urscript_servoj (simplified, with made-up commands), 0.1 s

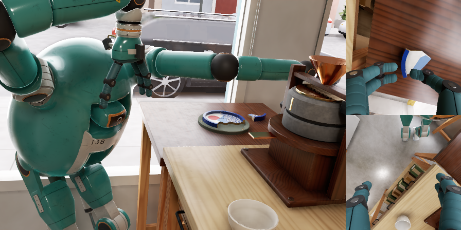R joints 151 75 -79 120 132 -98 -9, 345 -139 246, 0 0 -100, 0 100 0, 126, tips 0 -75 146, 12 74 147, -12 74 147. L joints 125 24 112 60 -101 -88 -82, 598 477 38, 0 0 -100, -90 44 0, 22, tips 0 20 129, 12 -19 130, -12 -19 130. Torso joints 380. Base. Camera 889 -730 513, -52 77 -36, 81 59 9
right: servoj([2.6310, 1.3015, -1.3811, 2.0859, 2.2995, -1.7109, -0.1611])
right: rq_move(0)
right: set_thumb([0.000, -0.075, 0.146])
right: set_index([0.012, 0.074, 0.147])
right: set_middle([-0.012, 0.074, 0.147])
left: servoj([2.1737, 0.4252, 1.9558, 1.0394, -1.7627, -1.5375, -1.4336])
left: rq_move(211)
left: set_thumb([0.000, 0.020, 0.129])
left: set_index([0.012, -0.019, 0.130])
left: set_middle([-0.012, -0.019, 0.130])
set_torso([0.380])
set_base([0.000, 0.000, 0.0000])

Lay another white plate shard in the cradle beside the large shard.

left: servoj([2.1560, 0.4197, 1.9908, 1.0486, -1.7631, -1.4979, -1.4368])
